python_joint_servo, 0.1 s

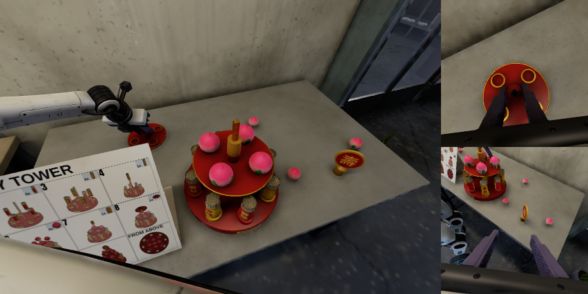R joints 49 101 -44 78 -40 88 -78, 388 -511 293, 35 61 -72, 87 -50 0, 70. L joints 80 62 -102 87 -115 49 48, 584 418 30, 45 8 -89, 17 -99 0, 33. Torso joints 379. Base. Head 12 50. Camera 145 16 543, 63 13 -77, 21 -98 0
right.servo_j([0.849, 1.763, -0.773, 1.360, -0.705, 1.529, -1.367])
right.gripper.move(0.070)
left.servo_j([1.391, 1.080, -1.777, 1.525, -2.013, 0.850, 0.834])
left.gripper.move(0.033)
torso.move(0.379)
base.move(0.000, 0.000, 0.000)
head.move(0.209, 0.873)

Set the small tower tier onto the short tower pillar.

right.servo_j([0.849, 1.765, -0.775, 1.360, -0.703, 1.528, -1.369])
left.servo_j([1.422, 1.102, -1.760, 1.563, -1.998, 0.896, 0.822])
left.gripper.move(0.000)
